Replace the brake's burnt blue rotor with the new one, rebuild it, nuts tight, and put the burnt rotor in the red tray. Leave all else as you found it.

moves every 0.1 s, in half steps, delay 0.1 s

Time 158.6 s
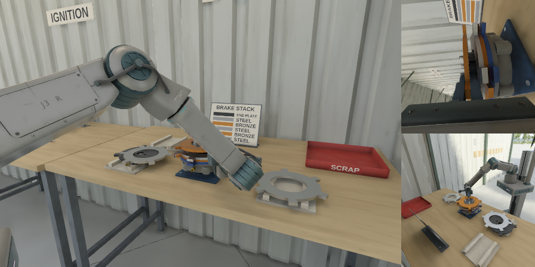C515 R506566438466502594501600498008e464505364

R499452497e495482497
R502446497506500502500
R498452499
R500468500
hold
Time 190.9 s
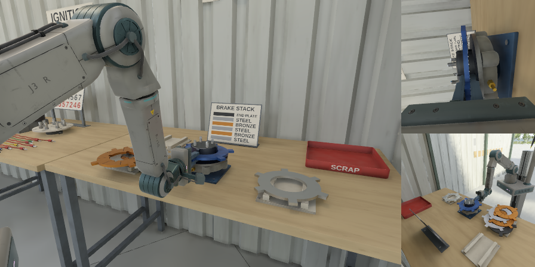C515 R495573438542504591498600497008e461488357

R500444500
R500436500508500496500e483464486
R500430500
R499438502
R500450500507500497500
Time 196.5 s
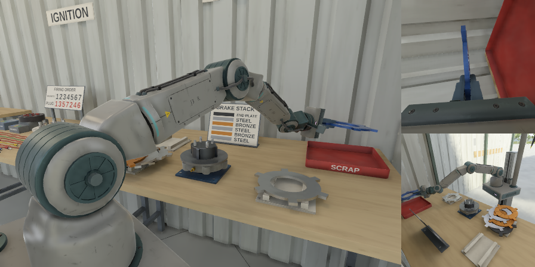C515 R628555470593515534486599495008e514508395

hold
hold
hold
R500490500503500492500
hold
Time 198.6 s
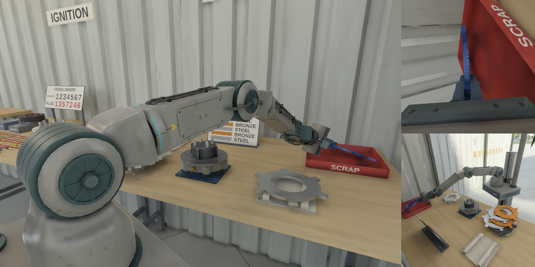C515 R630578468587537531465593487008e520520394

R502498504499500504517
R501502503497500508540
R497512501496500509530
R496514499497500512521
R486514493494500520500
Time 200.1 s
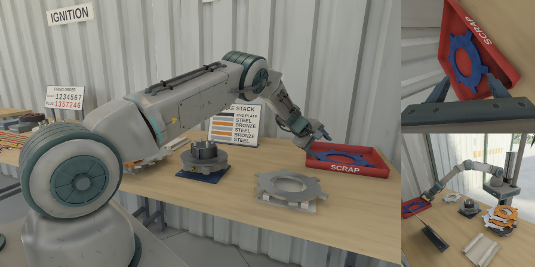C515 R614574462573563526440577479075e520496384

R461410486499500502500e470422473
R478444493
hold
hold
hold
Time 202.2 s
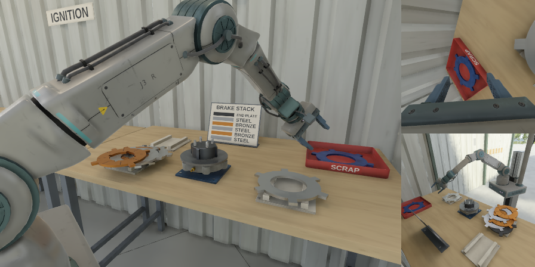C515 R593559427574564521438577483075e497486354

B439501481
B444501483
B451501485
B461501489
B473500493
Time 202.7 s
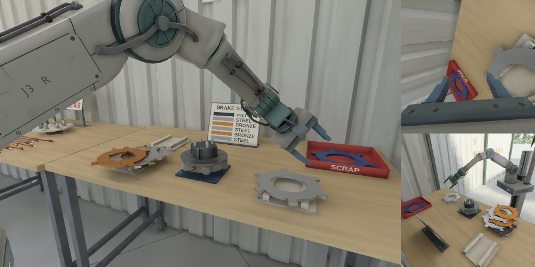C515 R579559400575564517437577486075e480486335

B487500497
hold
hold
hold
hold
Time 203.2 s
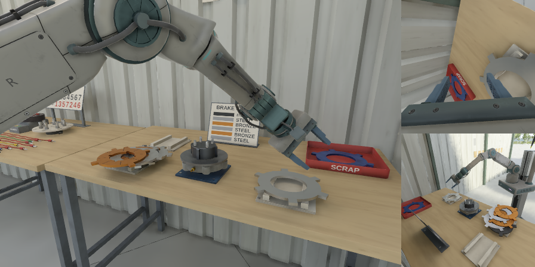C515 R577559396575564516437577487075e475486329

hold
hold
R499500497503494492517
R496502495504488483500
R494502494506486480500
R494504491505486482500
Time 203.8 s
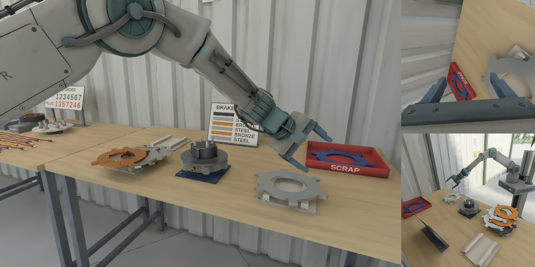C515 R576559395578559520443581486092e473483331

R495504489504488483500
R495504489504488483500
R494504491506484480500
R492504490511478476500
R489504488512474475500
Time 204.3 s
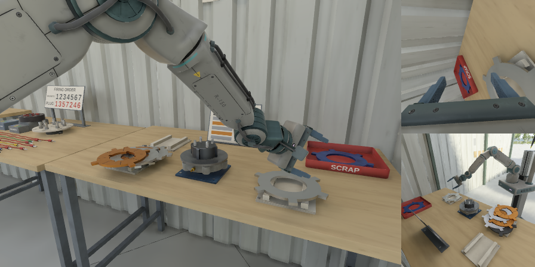C515 R574561392584542535461591483092e476481323

R489502488513472473500
R483506486515466474500
R478512478518458476500
R475514473518452476500
R468518469517448482500
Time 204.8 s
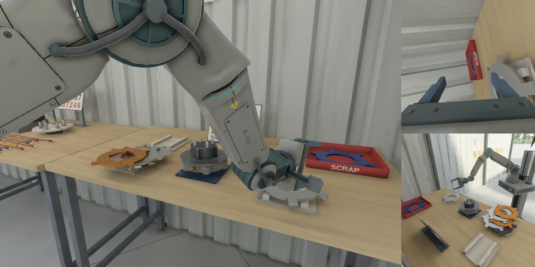C515 R570562389577519561485598488092e487488305

R462524467509444489500e527540424
R461528462503440495500e512522460
R456534461492436502500e506512477
R462536460482442505500
R478524471485466504500
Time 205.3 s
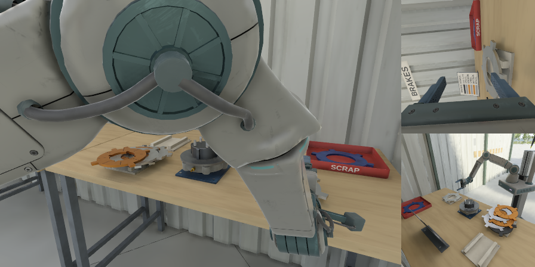C515 R560568380537509592497600492092e494497288

hold
R499502502
hold
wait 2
R502500501
hold
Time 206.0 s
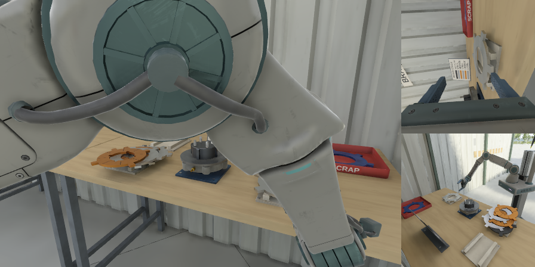C515 R557572376523516596496599485092e494497287

hold
R497516508509500497500
R496532517518500495500
R499536519519500496500
R504524519519500496500
R507512529
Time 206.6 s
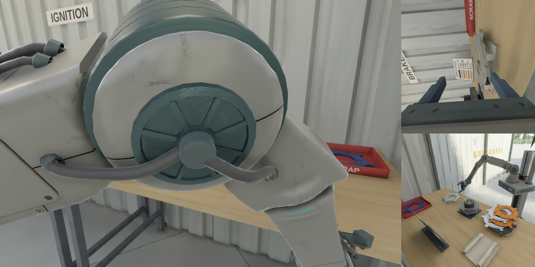C515 R557577379523506597499600494092e498506287

R511504541
R509498547
R509498544
R507494526
R502488508
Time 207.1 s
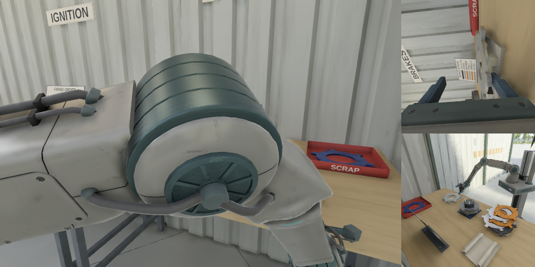C515 R559578390523501597500600499092e499514294

R498484496
R496484488
R485486468
R477492451
R476498446
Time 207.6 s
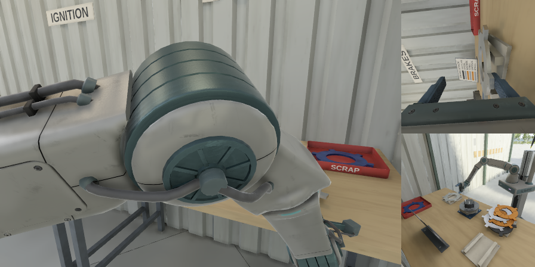C515 R557576387523501597499600499093e498509290

R479502452501500498500
R487512469
R495520489
R500516500
hold
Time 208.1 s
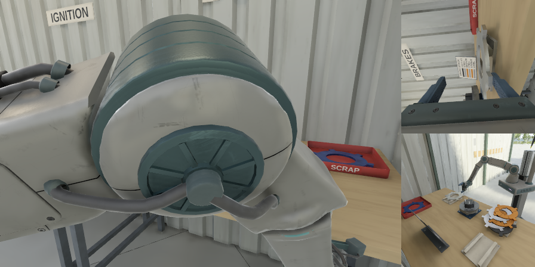C515 R554579379523500597500600500092e499510286

hold
hold
R509500523500504500500
R517500543499506502500
R513500542497508501500
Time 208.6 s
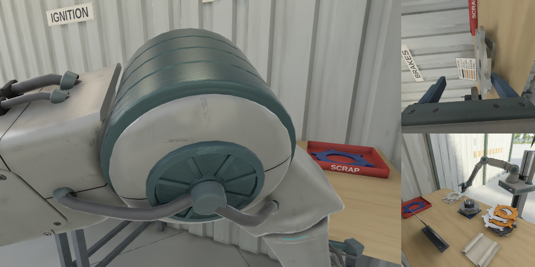C515 R556579383525501597500600499092e499511289

R504500527500508500500
R499500512
hold
hold
R501500498500500500460
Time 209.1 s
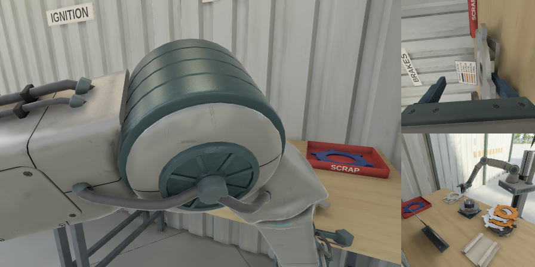C515 R556579387528501596500600499092e499511291

R500500500500500500460
R500500500500500500460
R500492500500500500460
R500494500500500500460
R500494500501500498483
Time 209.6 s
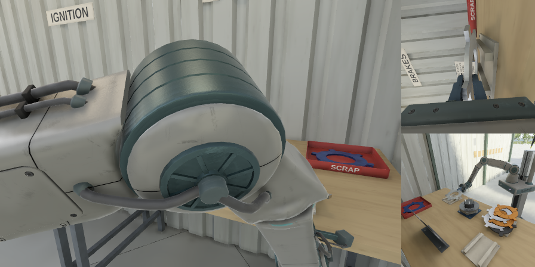C515 R556580387528502596499600498014e499511291

hold
R498492499504500498500
hold
R498490499
hold
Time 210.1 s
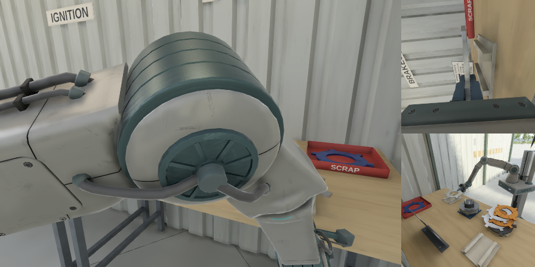C515 R557580387528505596498600495008e498510291

R498486499
R500470500509500497500
R500448500512500496500
R498422499e491466482
R496402499512500496500
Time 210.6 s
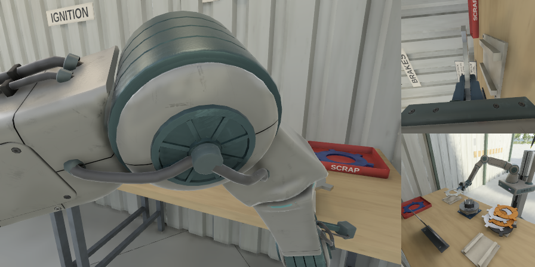C515 R557572387528503596499600497008e497504290

R487404508
R475428519511500495500
R453454541507502497500
R431466560508504498500
R411480575508502498500
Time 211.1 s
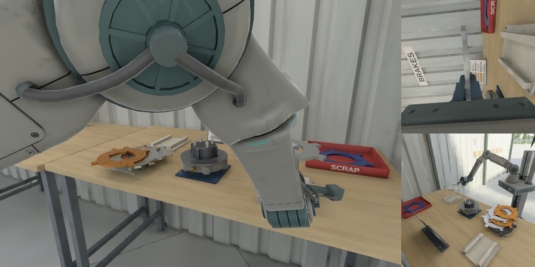C515 R548556394532500595500600500008e491491291

R402492581507502497500
R400498585507502497500
R400496585507502497500
R401496583507504497500e483496573
R401496583507504497500
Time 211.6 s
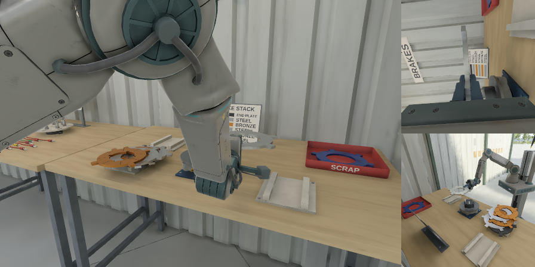C515 R522556416537501593500600499008e487488307

R398496583507502497500
R403496580508502498500
R417494567508502498500
R433496554508502496500
R459502533
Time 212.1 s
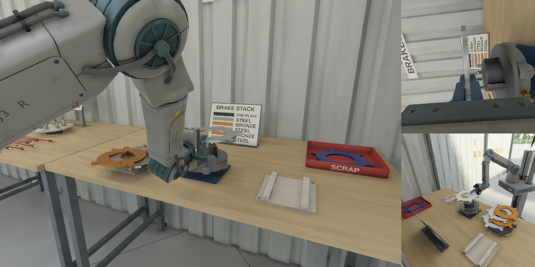C515 R498557436541501591500600500008e480489326

R480510515
R496508502
hold
hold
hold
R500492500509500497500
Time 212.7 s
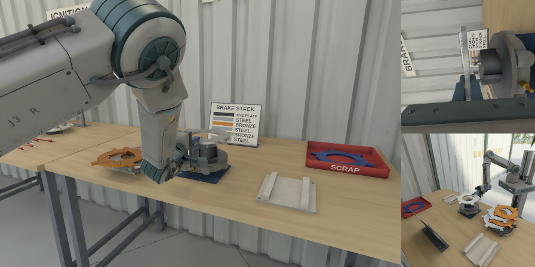C515 R496560438541500591500600500008e480492328

hold
R497496498
R492504494
R492512494
R495516497
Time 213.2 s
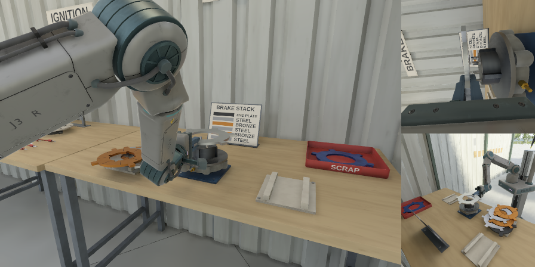C515 R495562437541499591500600501008e481494329

R498514499
R500512500
R501510498
R501508498505500496500
R501510498504500498500
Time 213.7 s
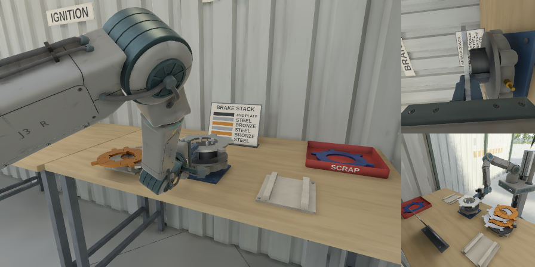C515 R494567438540499591500600501008e482498330

R498518499
R498520499504500498500
R498514499501500498500
R498504499500500500500
R498502499497500501500
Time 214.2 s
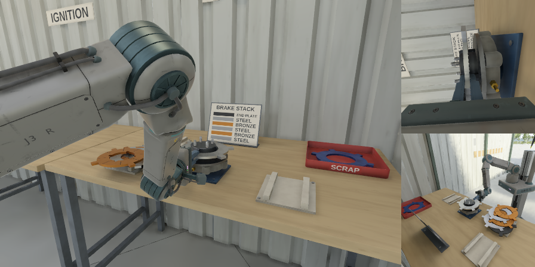C515 R495573438540503591499600497008e483501332

R498500499499500502500
R498494499503500499500
hold
hold
hold
hold
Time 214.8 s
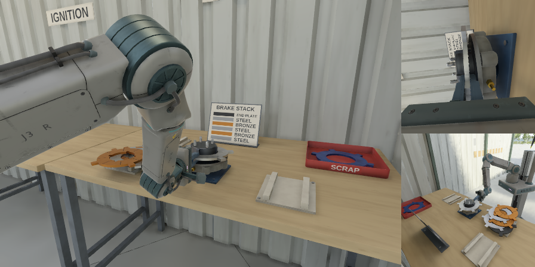C515 R494574437540508591497600492008e482499331

R499490497
hold
hold
hold
R498496499500500500510
hold
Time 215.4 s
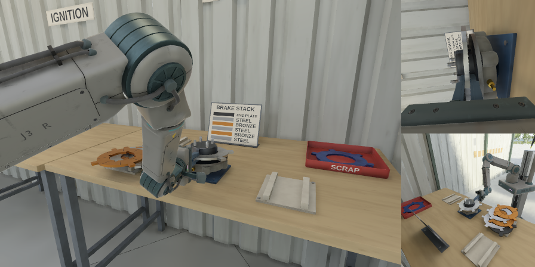C515 R494574437540509591496600492011e482499331

R499500497
hold
R499498497
R495492489
R492486480
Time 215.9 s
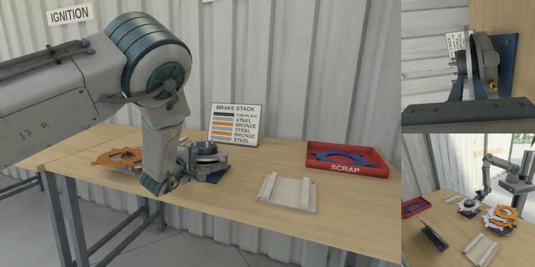C515 R494573437540509591496600492019e482498331

R490486476
R488490475497500501500
R490494476496500502500
R490496479496500502500
R492498480491500503500
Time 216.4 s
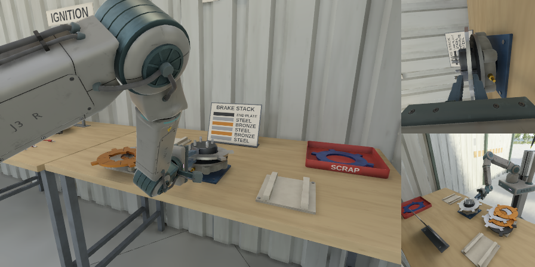C515 R492572431540512591495599489019e481493328

R494500484484500506503
R493504486478500512500
R493504488474500514500
R494508491472500513500
R496510495476500510500
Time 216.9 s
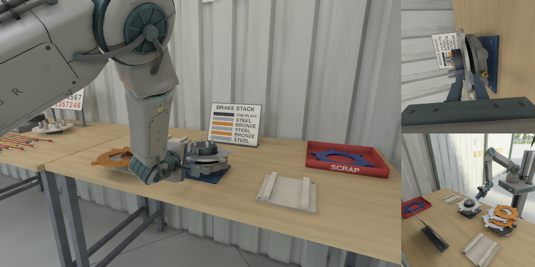C515 R490574428538534586486594469022e476483326

R498508496484500506500
R496506492492500504500
R492504480
R481498471
R456484480503506499500
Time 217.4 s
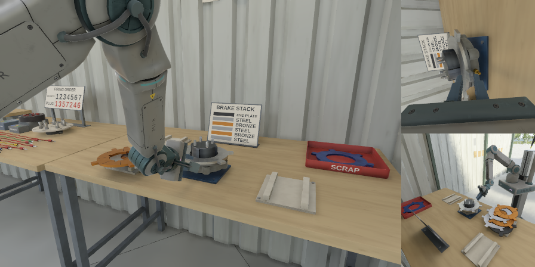C515 R488575424537542583483591462022e473479325

R428468500505512496512
R403458512508514496500
R391454511508516496500
R387458511508518496500
R383466513508520496500
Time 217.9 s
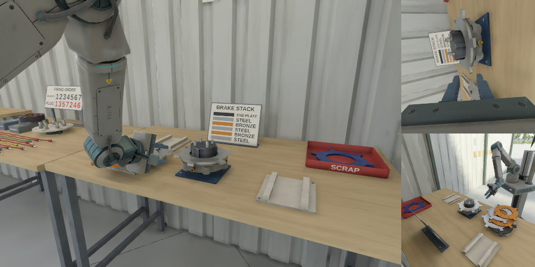C515 R463565425549535580481594470034e457471335

R381476512509520494500
R381482509509520494500
R381492509507520493500
R381500512507520493500
R381510512507520493500
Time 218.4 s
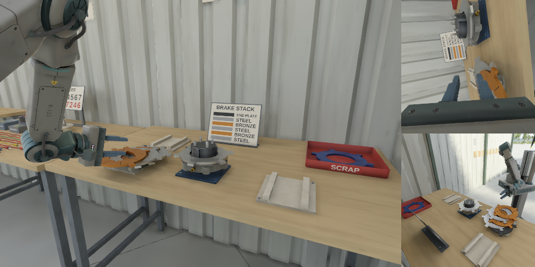C515 R431561428565526572483597480034e437476354

R381518512507518493500
R382526510507518493500e398564569
R389534507507518493500e371552553
R405532506506516494500e366534531
R425524505505512496500e389524515
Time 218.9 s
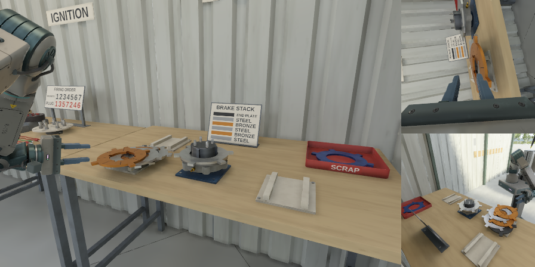C515 R401568430577517561487599489034e407490369

R460512502e439512505
hold
hold
hold
hold
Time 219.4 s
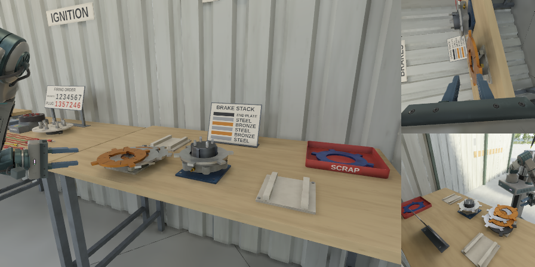C515 R396570431579516559487599491034e399492370

R500500500
R500502500
R499502502
hold
hold
hold
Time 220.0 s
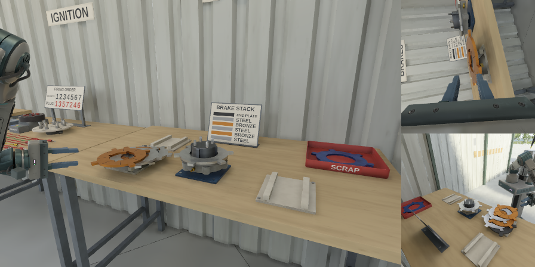C515 R396570431579516559487599491034e399492370

R513518509506500492500e477518506
R524536518511502483500e459540514
R524540521512500482500e464550517
R525530519510500485500e474542514
R538516526e487520506
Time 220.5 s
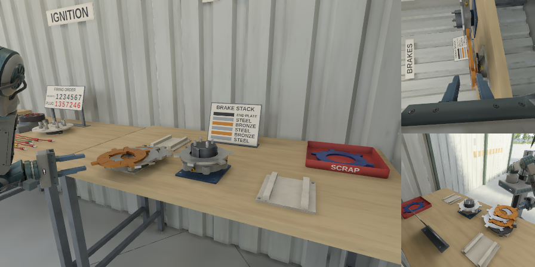C515 R402577435580502560499600499034e392501373

R549506535e508504503
R558498539
R558498539
R534500525
R512500508
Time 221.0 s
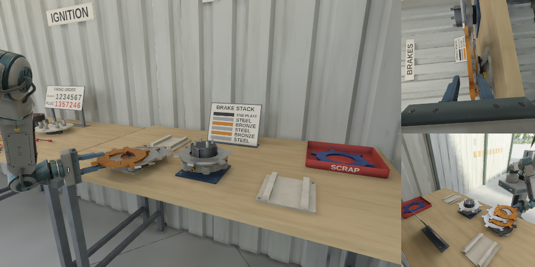C515 R414578444580501559500600499034e395502374

hold
R500500500500500500466
R500500500
hold
hold
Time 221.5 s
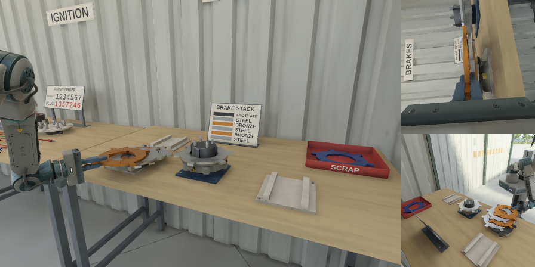C515 R414579444580501560499600499008e396502374

hold
hold
hold
R498476499504500498500
R498454499
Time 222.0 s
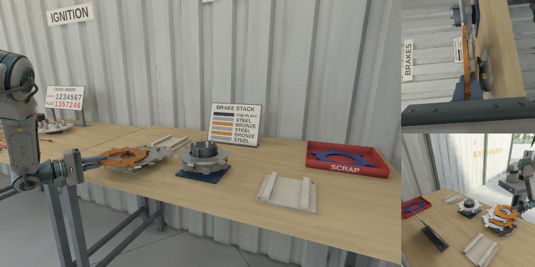C515 R414578444580502559499600498008e396502374

R501422498506500494500
R504406498508500491500
R510412499508496491500
R523430498506492492500
R550450497504482493500
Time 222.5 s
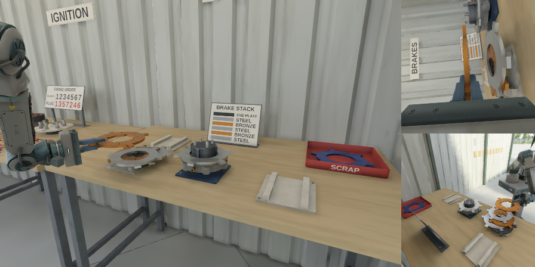C515 R416559445578501563499600499008e399486367

R577464496506472494500
R601478493506466494500
R613488494505462496500
R615494493505460496500
R618496490505460496500
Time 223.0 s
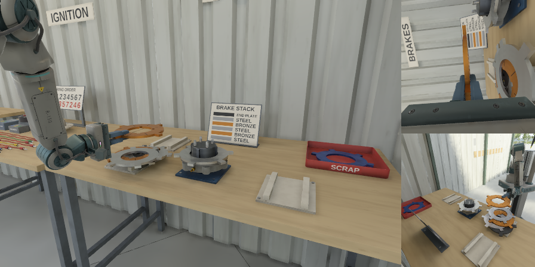C515 R441555444551501586499600499008e418474358

R618496490506460494500
R618496490507460497500
R616496489507458497500
R617494487507460497500
R615494486508460498500
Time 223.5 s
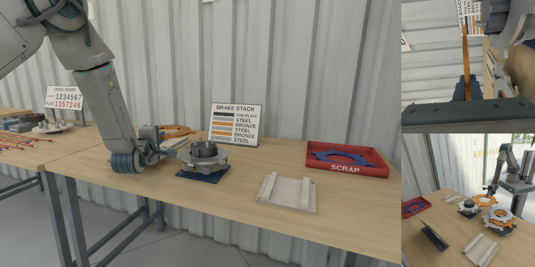C515 R472556442512502599500600498008e444476350

R614494488508460498500e589554483
R614494485508460498500e584568489
R611494485507462500500
R594494486507468500500
R573496489507476500500
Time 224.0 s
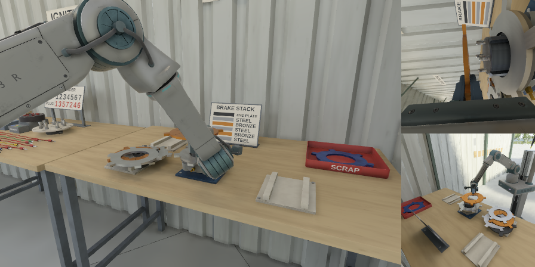C515 R500557438473502596501600498008e466492346

R542504492509486501500
R519510496508494503500
R506506499
R502494501508500503500
R498492499509500504500
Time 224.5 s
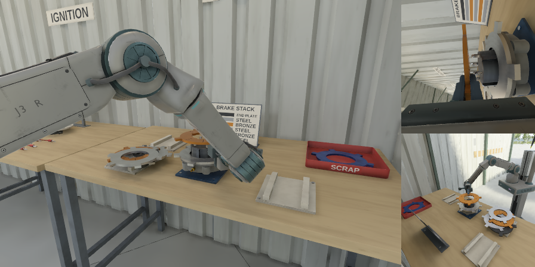C515 R506560437466501594501600499008e471501346

hold
R498494499
R498500503508498503500
R497508508509496504500
R498516506
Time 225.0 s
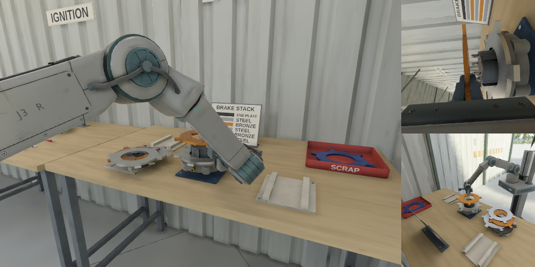C515 R506561438464499593500600501008e472502346

R499516502
R499514497
R499512497
R499510497
R498506499504500501500
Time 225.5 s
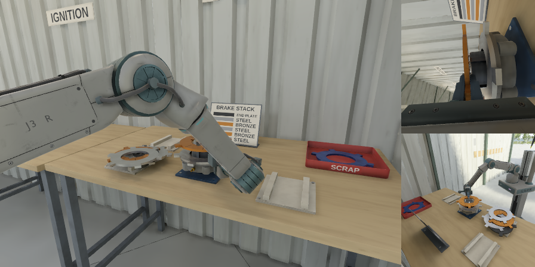C515 R506567439464499593499600501008e473508347

R498510499503500499500
R498514499502500501500
R498510499502500501500
R498502499502500501500
R498498499498500499500
